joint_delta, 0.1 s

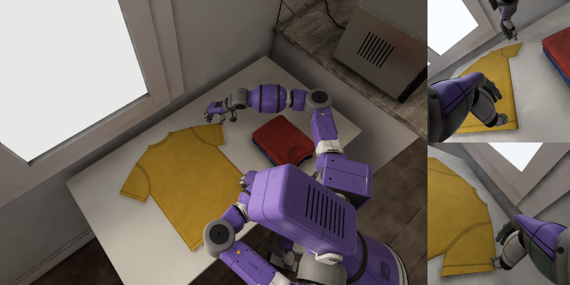R joints 120 79 -93 92 -103 48 -159, 564 -449 58, 0 0 -100, 100 -5 0, 36, tips 15 22 124, 21 72 125, 4 72 126, -12 73 122. L joints 120 -16 -96 113 51 -103 113, 318 -200 57, 0 0 -100, -98 22 0, 36, tips 15 -22 125, 21 -72 125, 4 -73 125, -12 -73 122. Torso joints 308. Base. Camera 340 231 1114, 16 -47 -87, -95 -31 -1

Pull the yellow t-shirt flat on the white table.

R497500499500499497501501t500500500i500500500m500500500r500500500 L498500497500498502501501t500500500i500500500m500500499r500500500
